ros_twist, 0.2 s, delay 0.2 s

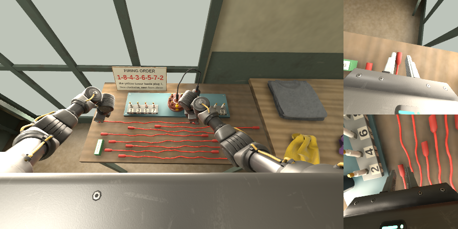R 521 -151 51, -2 -34 -94, -100 4 0, 27. L 535 443 53, 4 57 -82, 100 -6 0, 27. Base. Head 0 60. Camera 117 0 818, 50 0 -87, 0 -100 0

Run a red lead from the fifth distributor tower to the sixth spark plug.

right_twist: {linear: {x: 0.000, y: 0.000, z: -0.068}, angular: {x: 0.00, y: 0.00, z: 0.00}}
right_gripper: {position: 0.021}
left_twist: {linear: {x: -0.004, y: 0.003, z: -0.067}, angular: {x: 0.00, y: 0.00, z: 0.09}}
left_gripper: {position: 0.021}
cmd_vel: {linear: {x: 0.000, y: 0.000}, angular: {z: 0.00}}
head: {pan: 0.00, tilt: 0.00}
